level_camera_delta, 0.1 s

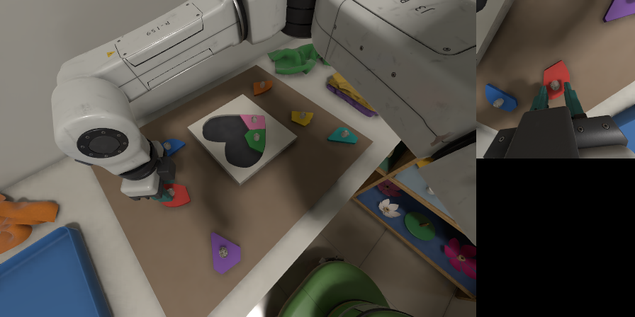R -164 383 142, 0 100 1, 9 1 -100, 32. Base. Head -40 60. Camera 436, 0 87 50, 100 0 0

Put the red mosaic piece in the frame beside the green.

R501516500500500500500 B500500500
